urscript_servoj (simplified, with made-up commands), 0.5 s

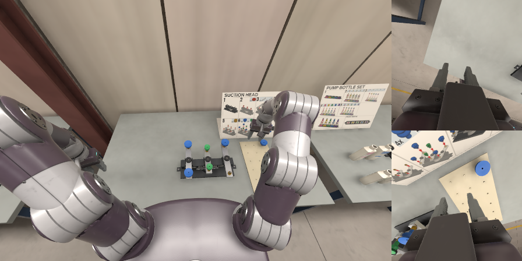R joints 23 36 23 78 0 44 -7, 482 -364 121, -1 1 -100, -28 -96 -1, 50. L joints 44 14 13 118 0 35 -26, 297 413 189, -1 0 -100, 30 -96 0, 40. Torso joints 763. Base. Camera 18 -3 784, 63 -3 -78, -5 -100 0
right: servoj([0.3969, 0.6230, 0.4062, 1.3542, 0.0065, 0.7691, -0.1147])
right: rq_move(121)
left: servoj([0.7603, 0.2484, 0.2326, 2.0509, -0.0013, 0.6141, -0.4593])
left: rq_move(146)
set_torso([0.763])
set_base([0.000, 0.000, 0.0000])

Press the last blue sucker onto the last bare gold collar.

right: servoj([0.5400, 0.9146, 0.3109, 1.0684, -0.0058, 0.8499, -0.5287])
left: servoj([0.7608, 0.2484, 0.2327, 2.0512, -0.0022, 0.6138, -0.4590])
